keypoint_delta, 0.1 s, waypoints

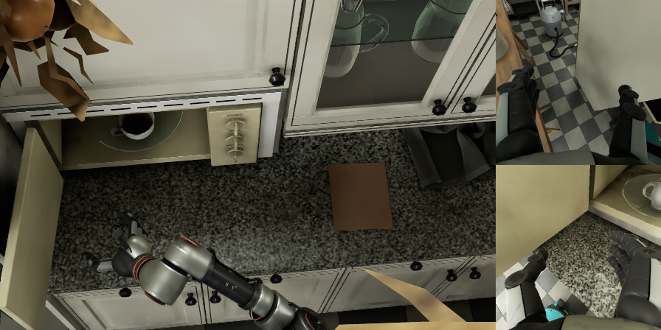R -274 1685 506, -61 56 56, 68 1 73, 99, tips 0 -59 146, 23 58 147, 0 58 147, -23 58 147. L -778 1507 519, 33 62 72, 91 -1 -41, 126, tips 0 76 145, 23 -74 147, 0 -74 147, -23 -74 147. Camera 1851, 2 93 38, 100 -2 0

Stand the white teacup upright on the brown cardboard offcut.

R516498513501500515520500508t500498500i500501500m500501500r500501500 L500500500
